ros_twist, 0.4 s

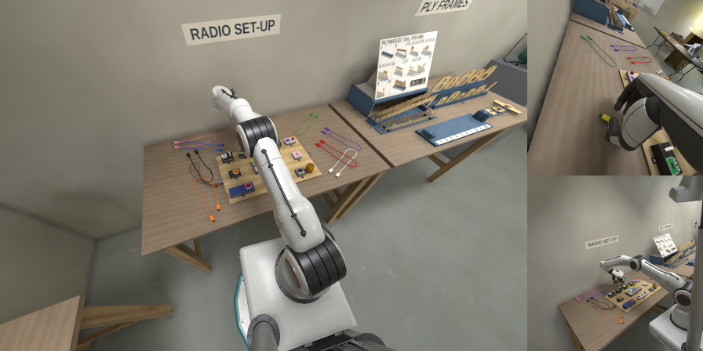R 789 -12 28, 15 -7 -99, -39 -92 1, 8, tips 24 46 155, 25 88 156, 9 62 105, -14 57 94, -30 56 85. Base. Camera 14 139 714, 57 -15 -81, -25 -97 0

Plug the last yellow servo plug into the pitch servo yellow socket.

twist: {linear: {x: 0.022, y: 0.000, z: -0.069}, angular: {x: 0.01, y: 0.00, z: -0.03}}
gripper: {position: 0.008}
thumb: {thumb_x: 0.000, thumb_y: 0.000, thumb_z: 0.000}
index: {index_x: 0.000, index_y: 0.000, index_z: 0.000}
middle: {middle_x: 0.000, middle_y: 0.000, middle_z: 0.000}
ring: {ring_x: 0.000, ring_y: 0.000, ring_z: 0.000}
little: {little_x: 0.000, little_y: 0.000, little_z: 0.000}
cmd_vel: {linear: {x: 0.000, y: 0.000}, angular: {z: 0.000}}
